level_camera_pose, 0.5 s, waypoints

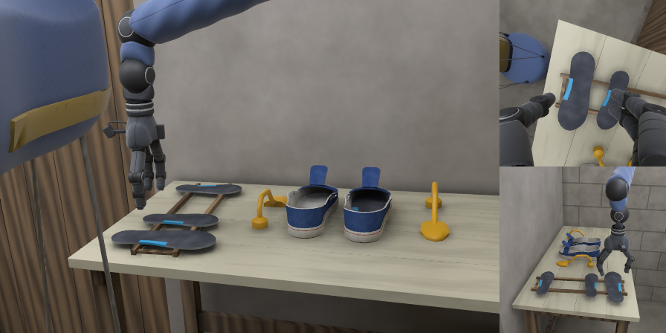R -256 388 1157, -2 100 0, 8 0 100, 96, tips 0 -60 177, 15 58 178, -15 59 178. Base. Camera 517, -2 28 96, 100 6 0
R436597539498600500508500600096t500500500i500500500m500500500 B500500500

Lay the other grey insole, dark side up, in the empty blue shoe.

R422608539500600500522500598096i500501500m500500501
